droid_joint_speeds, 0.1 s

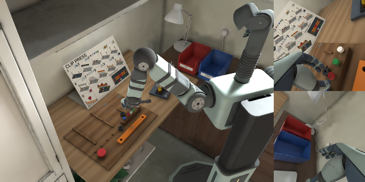R joints 171 67 44 117 79 -12 -45, 427 -347 319, 0 0 -100, 100 0 0, 81, tips 13 -10 103, 18 89 104, 3 90 105, -11 90 102. L joints 165 38 -60 135 -28 15 -60, 308 444 86, 0 -1 -100, -98 -18 0, 28, tips 12 -19 104, 20 -59 106, 5 -59 105, -9 -34 55. Torso joints 755. Base. Camera -575 667 1091, 69 -21 -69, -30 -95 0

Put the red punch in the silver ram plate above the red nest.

[0.01, 0.01, 0.00, 0.03, 0.01, 0.00, 0.02, 0.00, 0.000, 0.000, 0.000, 0.000, 0.000, 0.000, 0.000, 0.000, 0.000, 0.000, 0.000, 0.000, -0.20, 0.07, -0.01, -0.05, -0.19, 0.06, -0.07, 0.65, 0.000, 0.000, 0.000, 0.000, 0.000, 0.000, 0.000, 0.000, 0.000, 0.000, 0.000, 0.000, 0.003, 0.000, 0.000, 0.00]
